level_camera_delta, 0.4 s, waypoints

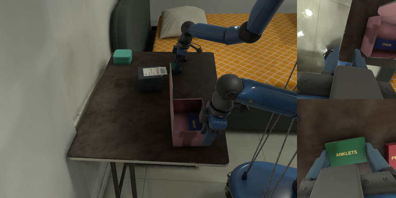R 116 810 1473, -25 97 2, 10 0 99, 84. L 160 691 776, -20 96 17, 3 -17 99, 34. Camera 828, -3 57 82, 100 4 0

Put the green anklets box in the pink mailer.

R501446495500500500496
